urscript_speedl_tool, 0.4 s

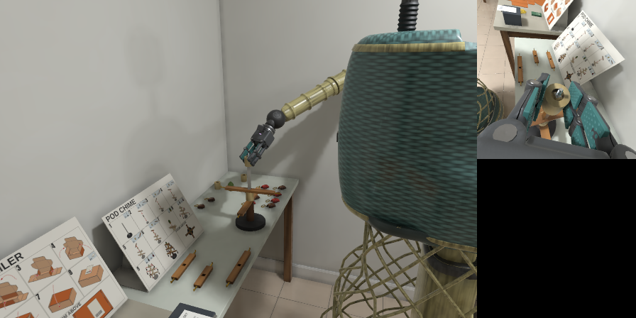R 25 482 1386, -57 61 -55, -69 0 72, 34. Base. Camera 803, -1 33 94, 100 4 0

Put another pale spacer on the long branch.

speedl(in_tool([-0.158, 0.001, 0.124, 0.00, 0.00, 0.00]), a=5)
rq_move(199)
set_base([0.000, 0.000, 0.000])
